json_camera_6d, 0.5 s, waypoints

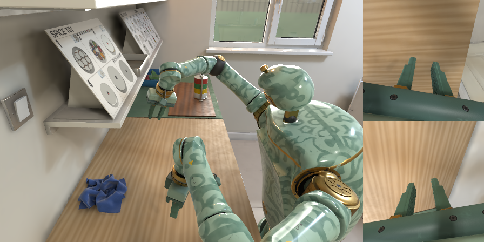R -113 -21 971, -34 73 59, -91 -12 -39, 29. L -15 258 679, -17 86 48, -32 41 -85, 29. Base. Camera 676, 2 -88 -47
{"right": {"position": [-0.113, -0.021, 0.971], "rotation": [0.214, 0.673, -0.708, -0.915, -0.116, -0.387], "gripper": 0.029}, "left": {"position": [-0.015, 0.258, 0.679], "rotation": [0.931, 0.301, -0.209, -0.324, 0.409, -0.853], "gripper": 0.029}, "base": [0.000, 0.000, 0.000]}

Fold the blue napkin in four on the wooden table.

{"right": {"position": [-0.142, 0.086, 0.956], "rotation": [0.700, 0.617, -0.360, -0.574, 0.187, -0.797], "gripper": 0.029}, "left": {"position": [-0.103, 0.259, 0.706], "rotation": [0.949, 0.297, -0.104, -0.230, 0.427, -0.874], "gripper": 0.029}, "base": [0.000, 0.000, 0.000]}
